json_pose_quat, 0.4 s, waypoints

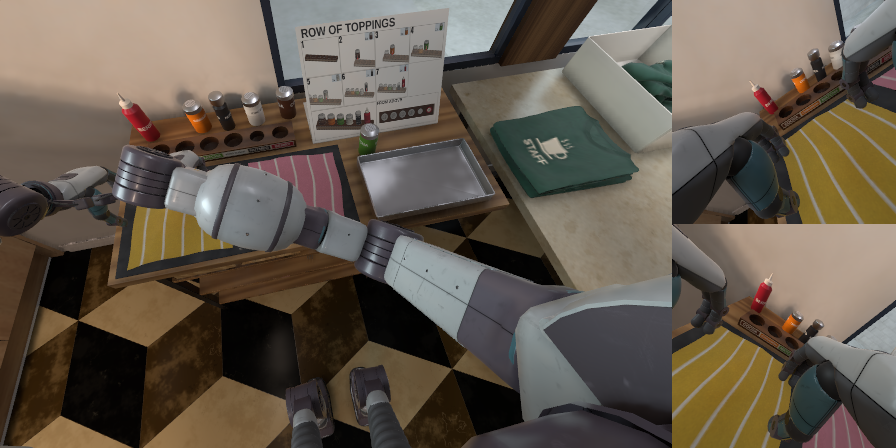R 612 240 845, 1 -2 -100, 100 -2 1, 59, tips 22 18 153, 34 97 155, 9 97 155. L 617 433 838, 1 0 -100, -100 1 -1, 58, tips 21 -19 153, 34 -97 154, 9 -97 154. Base. Camera 177 -12 1421, 43 -10 -90, -21 -98 0
{"right": {"position": [0.612, 0.240, 0.845], "rotation": [0.010, 0.715, 0.699, -0.002], "gripper": 0.059, "thumb": [0.022, 0.018, 0.153], "index": [0.034, 0.097, 0.155], "middle": [0.009, 0.097, 0.155]}, "left": {"position": [0.617, 0.433, 0.838], "rotation": [0.002, -0.703, 0.711, -0.005], "gripper": 0.058, "thumb": [0.021, -0.019, 0.153], "index": [0.034, -0.097, 0.154], "middle": [0.009, -0.097, 0.154]}, "base": [0.000, 0.000, 0.000]}

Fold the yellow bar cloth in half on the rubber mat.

{"right": {"position": [0.613, 0.244, 0.842], "rotation": [0.006, 0.714, 0.700, 0.002], "gripper": 0.058, "middle": [0.009, 0.098, 0.155]}, "left": {"position": [0.618, 0.435, 0.837], "rotation": [0.004, -0.703, 0.711, -0.005], "index": [0.034, -0.098, 0.154]}}
